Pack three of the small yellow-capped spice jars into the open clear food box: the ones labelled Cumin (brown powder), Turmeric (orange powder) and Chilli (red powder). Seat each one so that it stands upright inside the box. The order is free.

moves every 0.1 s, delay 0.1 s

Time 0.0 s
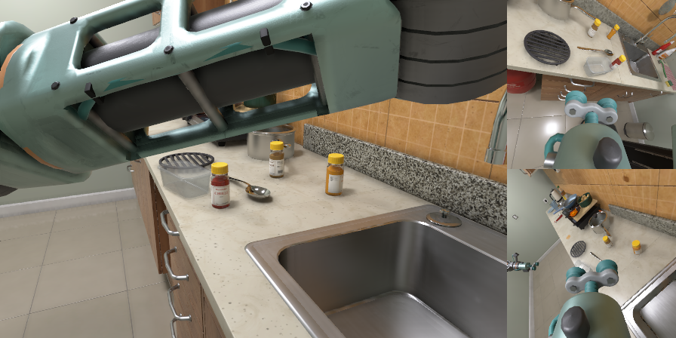C518 R518481403486552584595531497040e526492298 L385529481580560490512469406040e294466430

hold
R496505503498500500500
R490513508494500499500
R484522515489500498500
R479530520485500497500
R476535522484500497500
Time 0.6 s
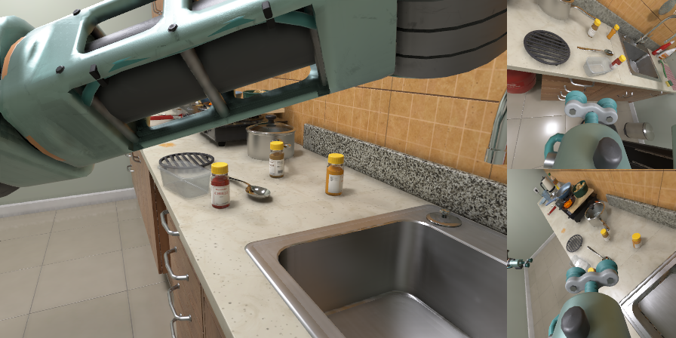C518 R513488407487562578596528493040e526488302 L385529481580560490512469406040e294466430

R475536522484500497500
R475536522483500497500
R475536522482500497500e487472540
R475536522483500497500
R475536522483500497500
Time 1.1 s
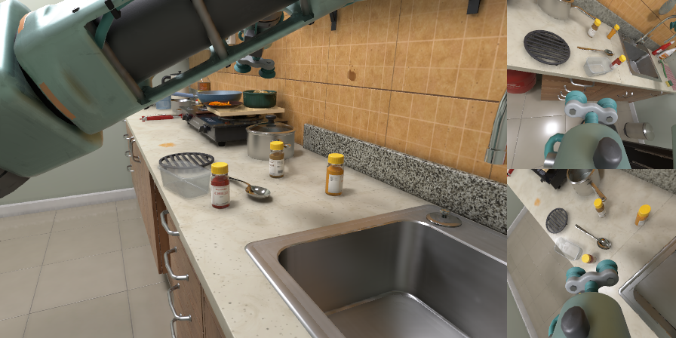C518 R499508420491584554597519486040e522475321 L385529481579560490512469406040e294466430

R476536522483500498500e477478548
R476536522483500497500e473480550
R476535522484500497500
R475536522483500497500
R475535521484500497500e462495553
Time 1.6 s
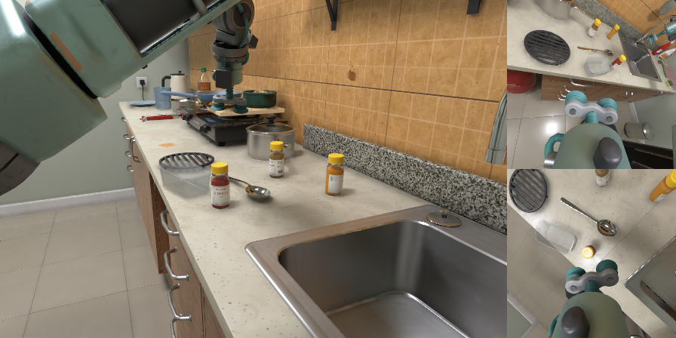C518 R486528432496597525598509481040e509465349 L385529481580560490512469406040e294466430

R477533519485500497500e461498548
R481527515488500498500
R486520512491500499500
R493513507494500499500
R497505502
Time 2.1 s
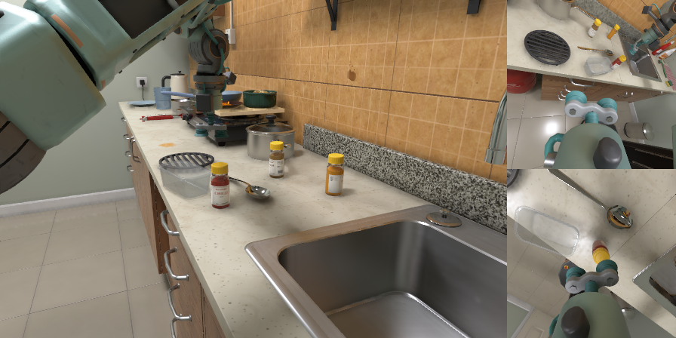C518 R476543441500600501598500480040e491466373 L385529481580560490512469406040e294466430

hold
hold
hold
hold
R500509497500500500460
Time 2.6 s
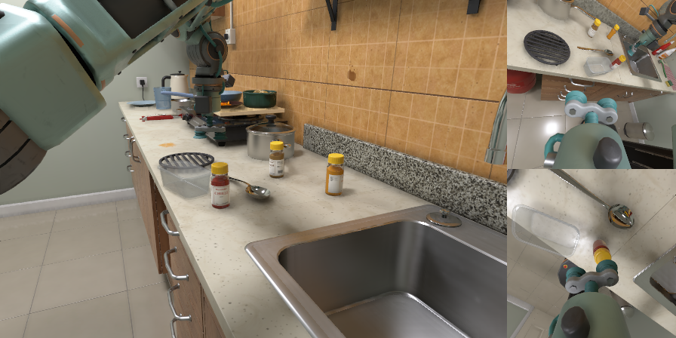C518 R475543441500600500598500480040e489467375 L385529481580560490512469406040e294466430

R499519493
R499523493
R499522495
R499520497
R500516499
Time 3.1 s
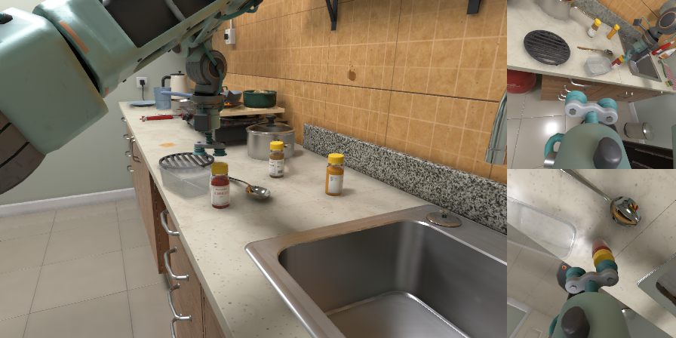C518 R475553438500600500598500480000e493471376 L385529481580560490512469406040e294466430

R500512500
R500509500
hold
hold
hold
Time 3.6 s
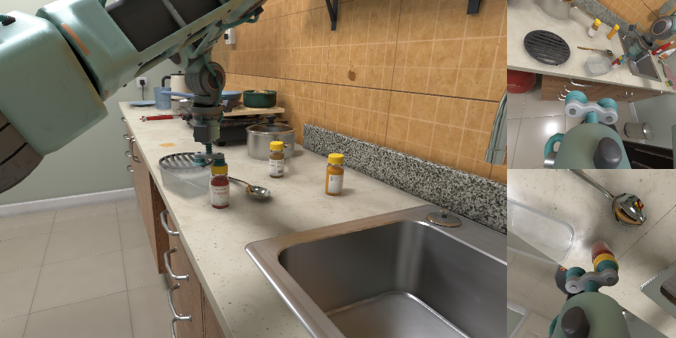C518 R475558438502600500598498480000e493474377 L385529481580560490512469406040e294466430

hold
R500489500
R499476501501499503500
R494464505500497503500
R488458510500495504500
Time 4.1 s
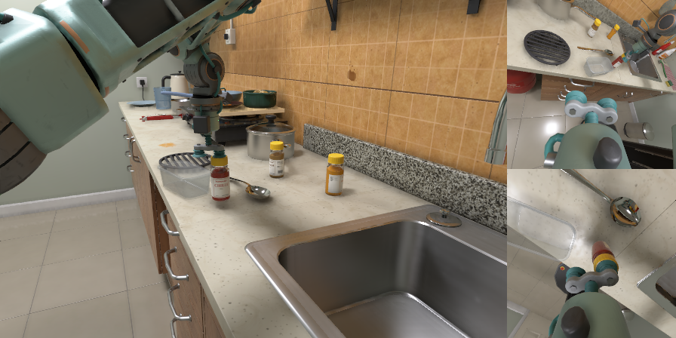C518 R474551439502600500598498481000e492471376 L385529481580560490512469406040e294466430

R479465520500495504500e472483508
R473476528500495504500e461488516
R468488533500494503500
R466496535501494503500
R465500536500494504500
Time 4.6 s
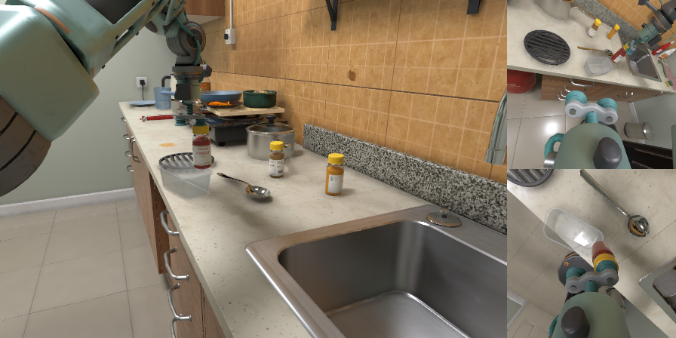C518 R461537453501600499600499491000e473464383 L385529481580560490512469406040e294466430

R466502535500495504500
R468502534500495503500
R471502531500495503500
R475501525501496503500
R483501518501497503500
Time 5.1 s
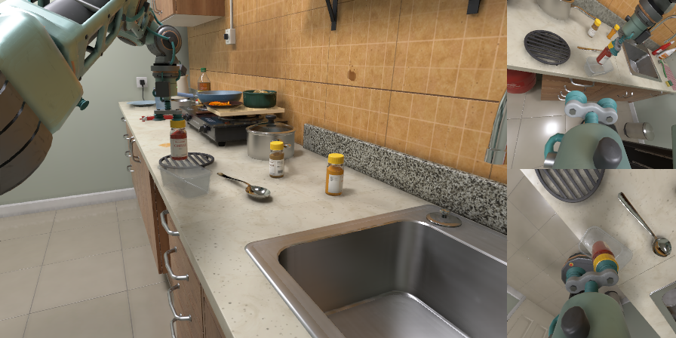C518 R444537471500600499600500501000e444475396 L384529481580560490512469406040e294466430

R492500509
hold
hold
hold
hold
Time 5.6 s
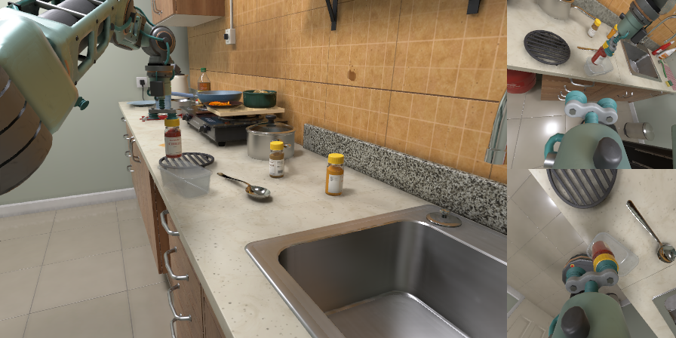C518 R440537474499600500600501503000e437481399 L385529481580560490512469406040e294466430

hold
R505505498499501503500
R508511496
R507519496
R504526498
R501528499
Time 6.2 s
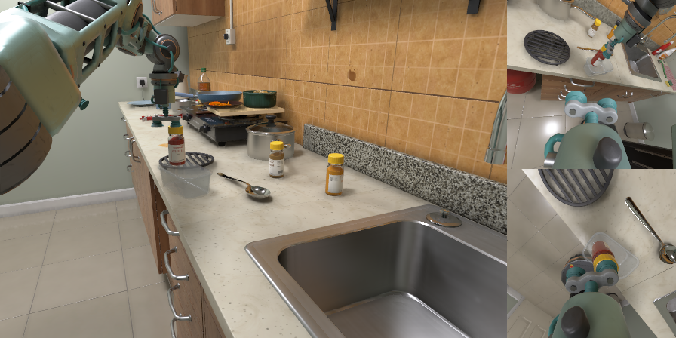C518 R443544473499600499600501502000e441481399 L385529481580560490512469406040e294466430

R500524500500501503500
R499521500
R500517499
R500513499
R500509500500500502530
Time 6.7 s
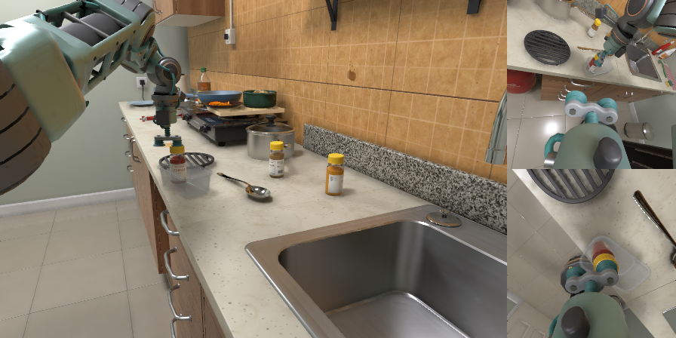C518 R443556473499600499600501502000e444487401 L385529481580560490512469406040e294466430

hold
hold
hold
hold
hold
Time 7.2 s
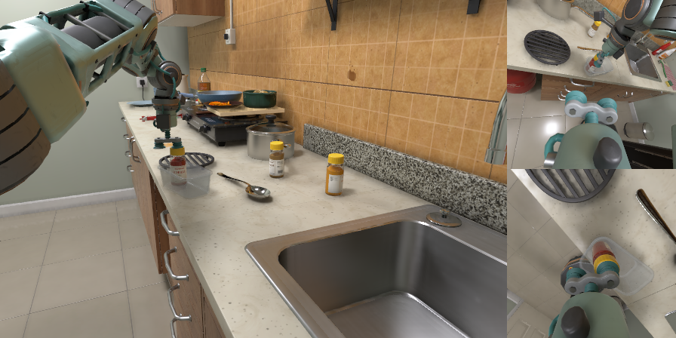C518 R443557473498600499600502502040e445488401 L385529481580560490512469406040e294466430

R500500499
hold
hold
hold
R504489500
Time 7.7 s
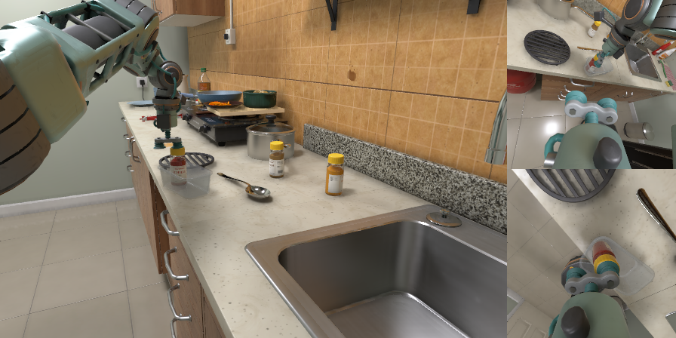C518 R443557473497600499600503502040e446488401 L385529481580560490512469406040e294466430

R509478499500499500500
R522473496500497499500
R535474493500496499500
R544480491500496500500
R548486491500495500500
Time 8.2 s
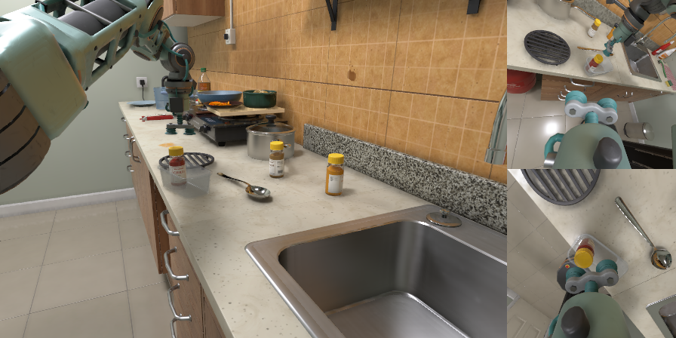C518 R454546471498600499600502506040e449481399 L384529481580560490512469406040e294466430

R550491491501495499500
R550494491501495499500
R549496491500495499500
R550498491500495499500
R550499491501496499500
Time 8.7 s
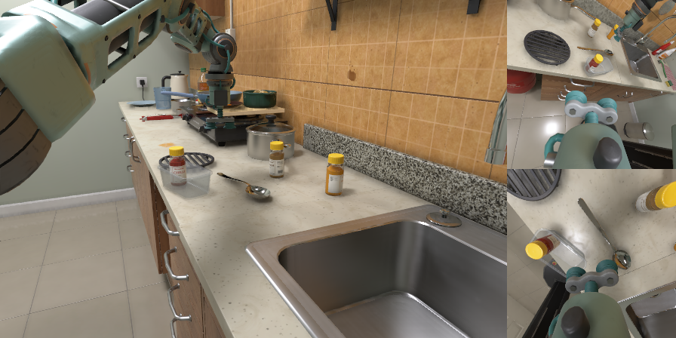C518 R481542466500600500599500516040e463476394 L385529481580560490512469406040e294466430

R550500491501496499500
R550500491501495499500
R550500491500495499500
R551500491500495499500
R550501491501495499500
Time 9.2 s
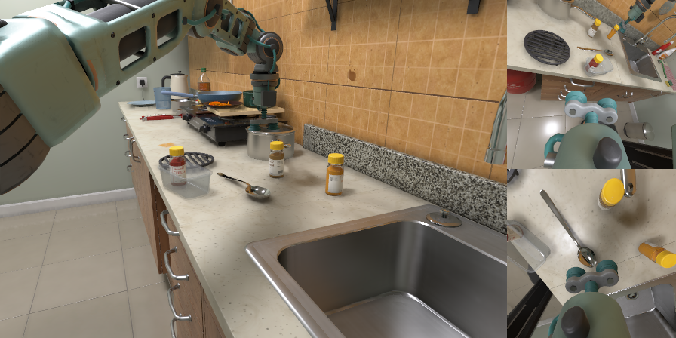C518 R509542460501600501597499524040e474479391 L385529481580560490512469406040e294466430

R550501491501495499500
R549500491501495499500
R547500492501496499500
R543500493501496500500
R536501494501497500500
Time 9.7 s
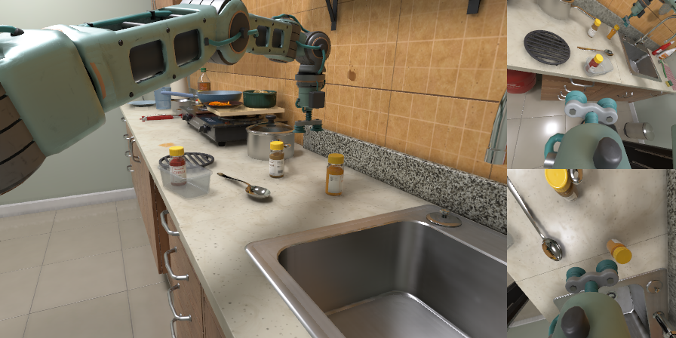C518 R535542455502600502594498533040e484490390 L385529481580560490512469406040e294466430

R526501496501498499500e517523495
R513500498500499499500e510511496
Re504503498
hold
hold
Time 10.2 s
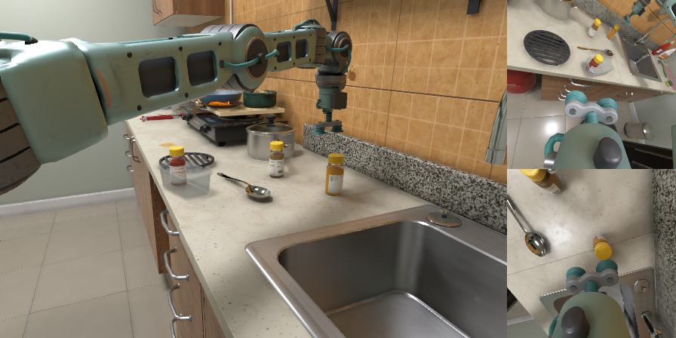C518 R545542454502600502593497536040e491500388 L385529481580560490512469406040e294466430

R502510501501500500460
R503521501e502499498
R502525501501500500500e501498498
R501523502502500499500
R501520502
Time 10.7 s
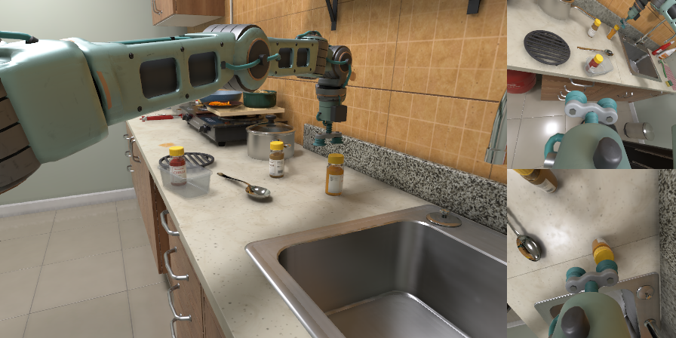C518 R545551454503600504593496536000e492500388 L385529481580560490512469406040e294466430

R501516501
R501513500
R501509500
R500504500
hold
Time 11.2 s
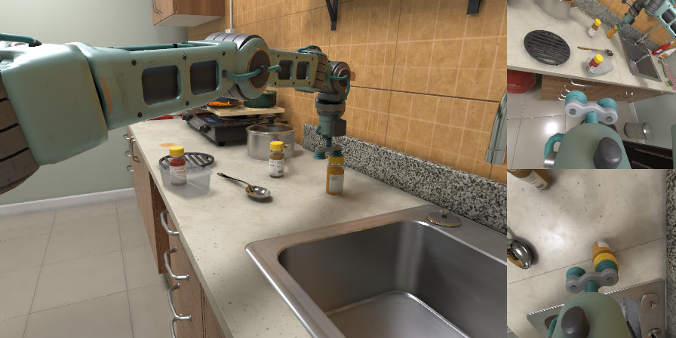C518 R546557455504600505593494536000e492503388 L385529481580560490512469406040e294466430

hold
hold
hold
R498488498
R496474499
